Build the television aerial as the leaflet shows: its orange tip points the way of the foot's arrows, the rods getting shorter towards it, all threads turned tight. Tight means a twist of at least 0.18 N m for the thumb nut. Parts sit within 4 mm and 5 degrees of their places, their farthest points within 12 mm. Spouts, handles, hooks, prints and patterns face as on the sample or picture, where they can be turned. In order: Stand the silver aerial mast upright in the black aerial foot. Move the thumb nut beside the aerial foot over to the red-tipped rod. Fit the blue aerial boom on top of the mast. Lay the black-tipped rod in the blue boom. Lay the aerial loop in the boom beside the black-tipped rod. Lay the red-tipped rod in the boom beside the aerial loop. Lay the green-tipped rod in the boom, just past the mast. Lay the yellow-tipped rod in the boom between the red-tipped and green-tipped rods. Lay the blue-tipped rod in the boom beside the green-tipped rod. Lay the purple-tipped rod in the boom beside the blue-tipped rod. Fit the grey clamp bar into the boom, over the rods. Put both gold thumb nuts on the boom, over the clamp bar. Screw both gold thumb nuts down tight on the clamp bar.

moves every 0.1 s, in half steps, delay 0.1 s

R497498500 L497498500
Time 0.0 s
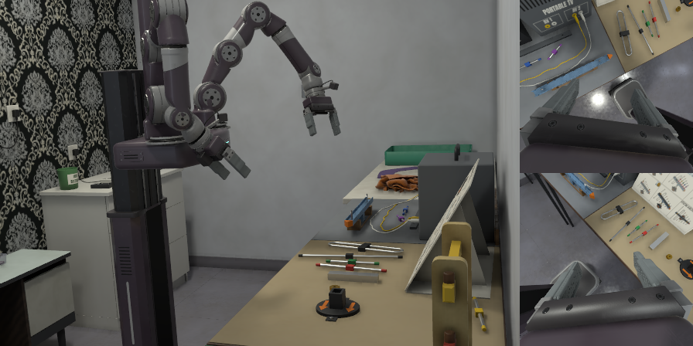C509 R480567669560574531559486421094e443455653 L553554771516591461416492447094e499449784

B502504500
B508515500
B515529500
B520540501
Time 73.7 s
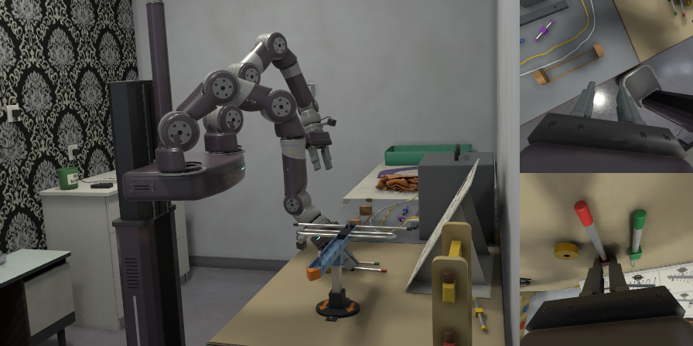C509 R555632648559575470545500589015e510521663 L551585780515591461416491447040e511475777

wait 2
R498490499
R498482499
R497466498
R496450495
R496434488
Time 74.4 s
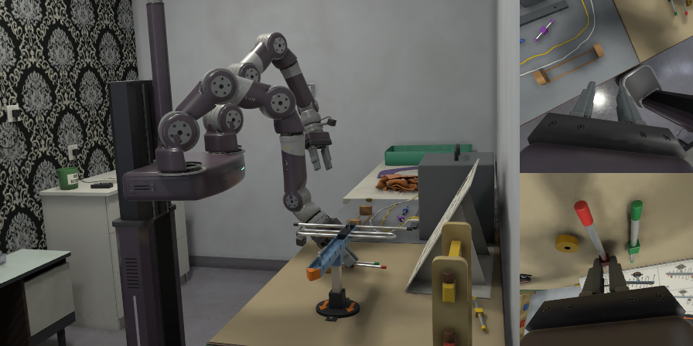C509 R555627648559575470545500589015e508514663 L551585780515591461416491447040e511475777

R494420481500498500500
R492408473
R491400467499498502500
R491398464499496502500
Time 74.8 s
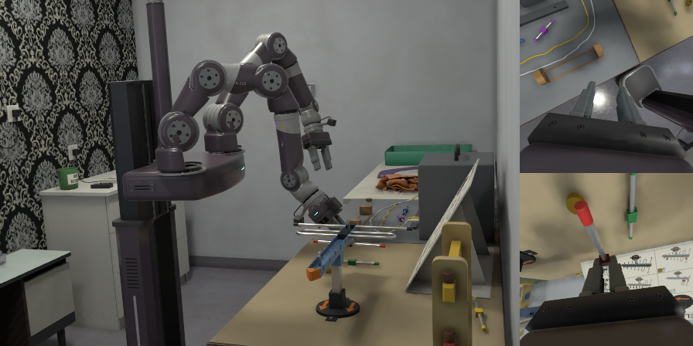C509 R554609644560575471544500590015e502496657 L551585780515591461416491447040e511475777

R489398460
R488402455500498500500
R485414448500496500500
R483434434499496502500
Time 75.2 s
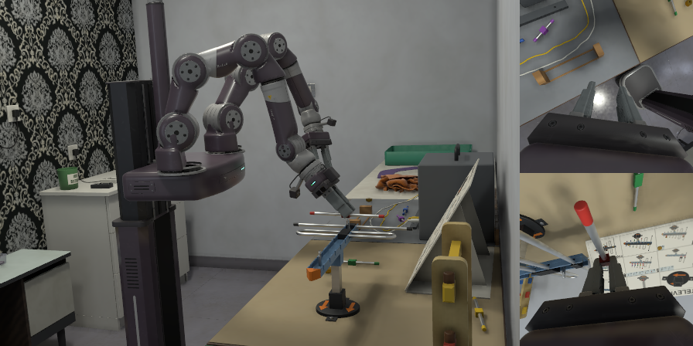C509 R552588635560575473541500591015e489479649 L550585780515591461416491447040e511475777

R480454420
R477476408500498500500
R474492398500496500500
R471502394498496499500
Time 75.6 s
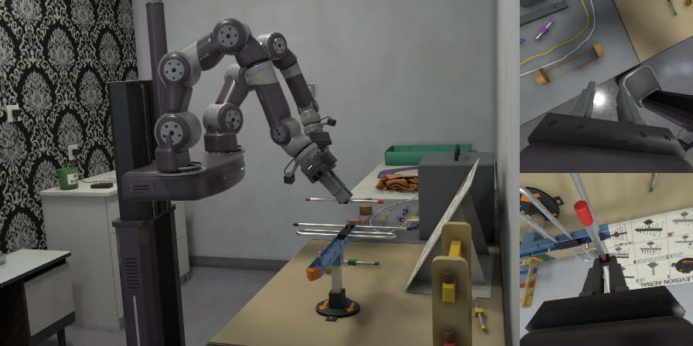C509 R548580618561576475538500592015e481475639 L551585780515591461416491447040e511476777

R470512396498496499500
R473522403
R477530415499498502500
R483530437
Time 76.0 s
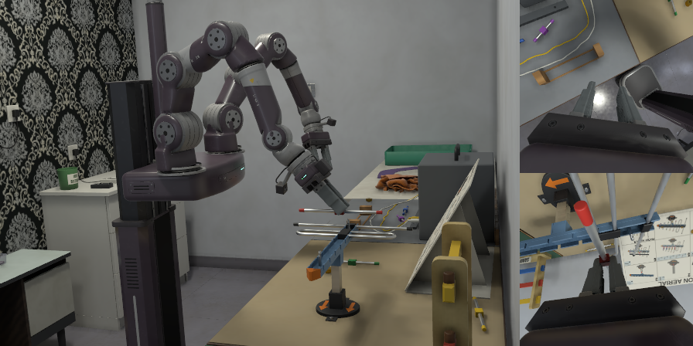C509 R543583596561575477535500594015e481479625 L550585780515591461416491447040e511475777

R488526458
R492516477
R496508492
hold
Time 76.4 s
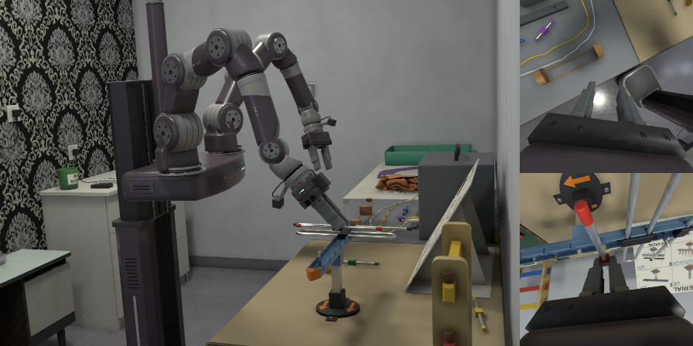C509 R541588588561576476535501594015e482482620 L550585779515591461416491447040e511475777

hold
R497500500
hold
hold
hold
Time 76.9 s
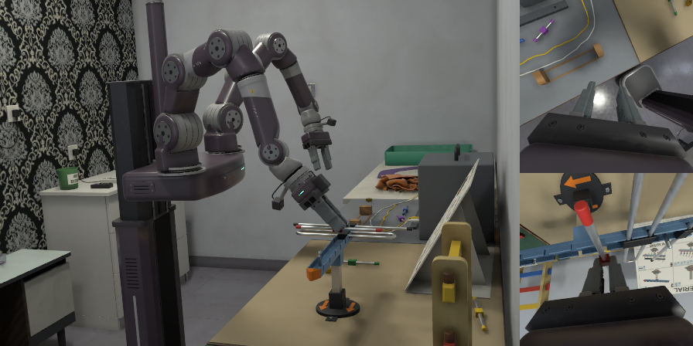C509 R541589588561576476535501594015e482482620 L550585780515591461416491447040e511475777

R498502499
R498506499
R498512499500498497500
R498514499
R498516499
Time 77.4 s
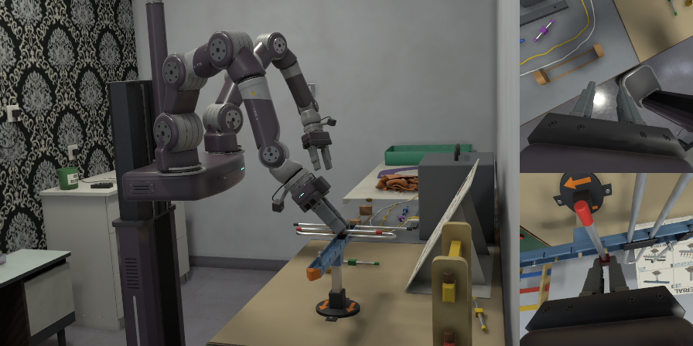C509 R541591588562575477534501594015e483485619 L551585780515591461416491447040e511475777

R498516499
R498514499
R498512499
R498510499
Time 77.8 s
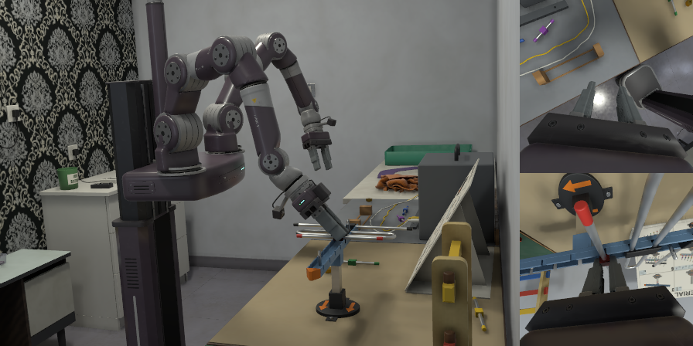C509 R541595588562575477534501594015e484487617 L550585780515591461416491447040e511475777

R498506499
hold
hold
R497500500500500500510
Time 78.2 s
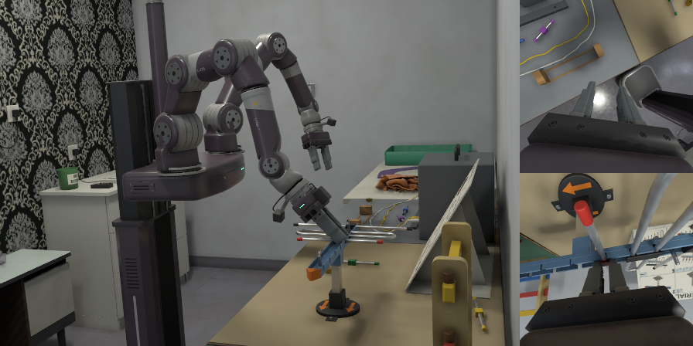C509 R541596588562575477534501594015e485488617 L550585780515591461416491447040e511475777

R497500500500500500506
hold
hold
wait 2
R498492499
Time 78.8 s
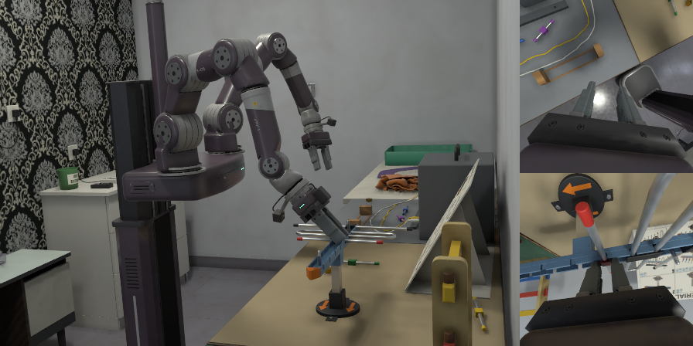C509 R541596588562575477534501594021e485488617 L551585780515591461416491447040e511475777

R498482499
R498466499
R498456503
R502452518
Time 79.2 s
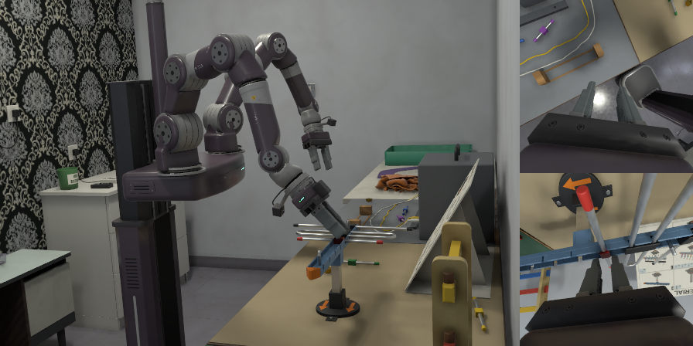C509 R541590588562575477534501594021e482483619 L550585780515591461416491447040e511475777

R507454535
R512468560
R515480579501500498511
R518492596
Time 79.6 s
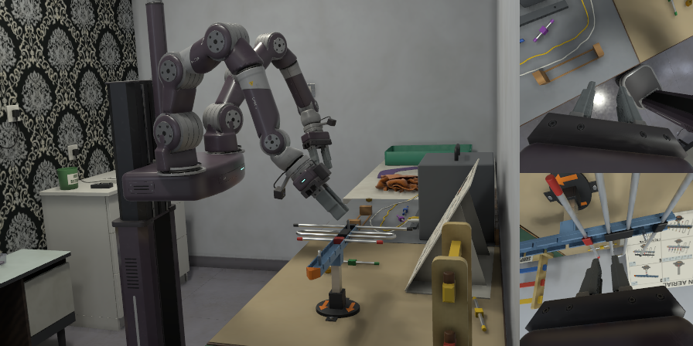C509 R543582601562575476535501594031e480477629 L550585780515591461416491447040e511475777

R520500604
R520510604
R520522600
R518540593
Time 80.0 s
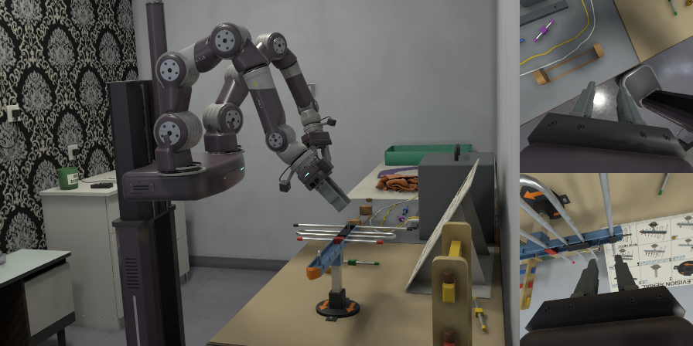C509 R548585623562575476535501594032e484478642 L550585780515591461416491447040e511475777

R517556588
R516568582
R515574579
R514578578
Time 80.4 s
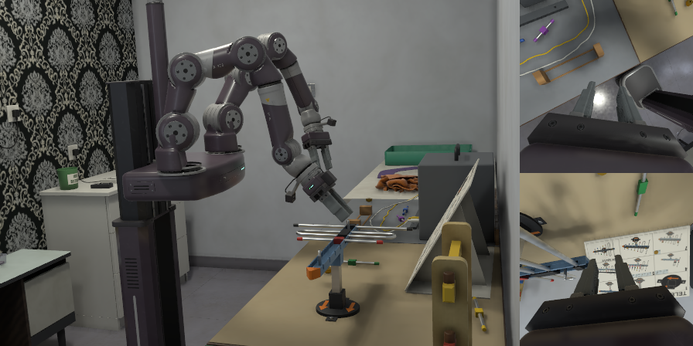C509 R551599641562575476535501594032e495489654 L551585780515591461416491447040e511475777

R514578578
R514574571
R514568561
R509556546
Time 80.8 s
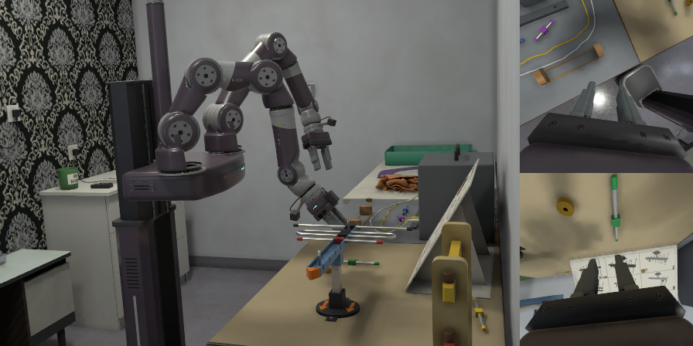C509 R554615657562574476535501594032e503504666 L551585780515591461416491447040e511475777

R507544529
R505526513
R502512504501500498500
hold
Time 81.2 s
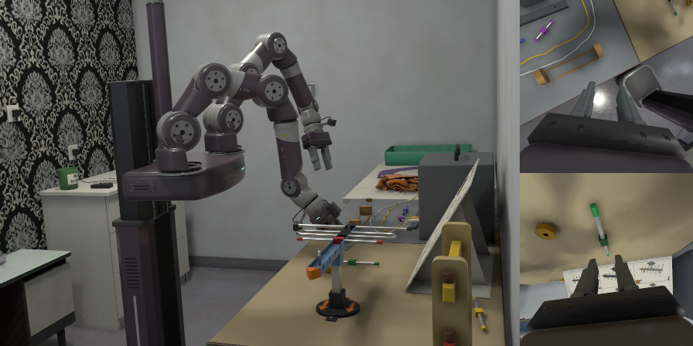C509 R556621661563574476535501594032e505511670 L551585780515591461416491447040e511475777

hold
hold
R500508497
R502518497503500500500
R504528498
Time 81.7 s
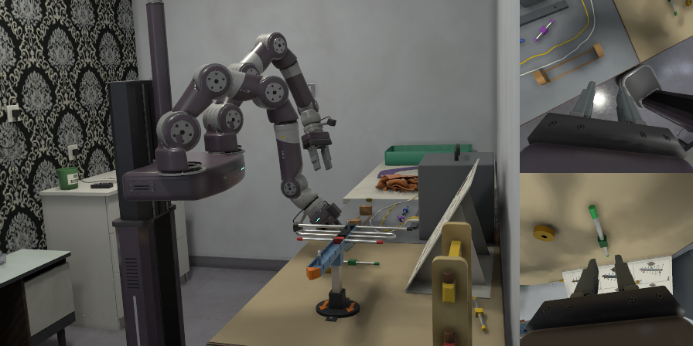C509 R556623661563574477535500594032e506513669 L550585780515591461416491447040e511475777

R507534497502500501500
R505534496
R505528496
R502518497
